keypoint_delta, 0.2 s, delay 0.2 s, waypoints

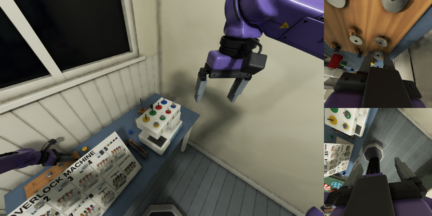R 160 198 261, 0 100 0, 100 0 3, 94. L -609 715 298, 32 86 39, -82 4 57, 37. Base. Camera 1465, 0 68 73, 100 0 0

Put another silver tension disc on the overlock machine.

R500501500 L501502499499499502499501501 B500500500
